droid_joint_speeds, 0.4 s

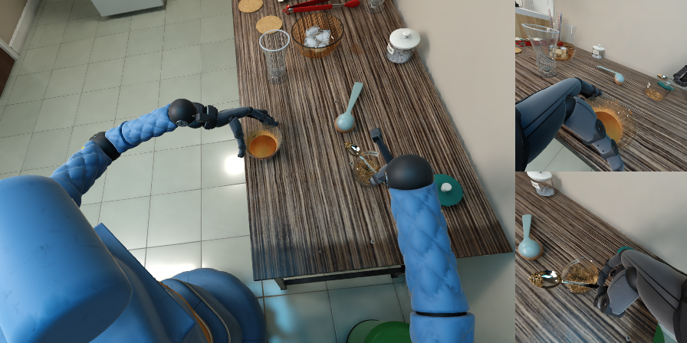R joints 114 46 -86 88 78 -78 82, 702 -247 83, -8 40 -91, 82 -49 -29, 0, tips 18 35 107, 24 52 109, 6 44 65, -13 42 58. L joints 64 40 -43 111 56 -54 70, 640 82 49, 1 -77 -64, -100 0 -1, 96, tips 17 29 112, 29 -106 124, 6 -105 125, -17 -101 121. Torso joints 131. Camera 345 -272 741, 27 37 -89, 64 -76 -13

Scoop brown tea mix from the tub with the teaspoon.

[-0.01, -0.25, 0.03, 0.15, -0.02, -0.04, 0.17, 1.00, 0.000, 0.000, 0.000, 0.000, 0.000, 0.000, 0.000, 0.000, 0.000, 0.000, 0.000, 0.000, 0.00, 0.00, 0.00, 0.00, 0.00, 0.00, 0.00, 0.00, 0.000, 0.000, 0.000, 0.000, 0.000, 0.000, 0.000, 0.000, 0.000, 0.000, 0.000, 0.000, 0.002]
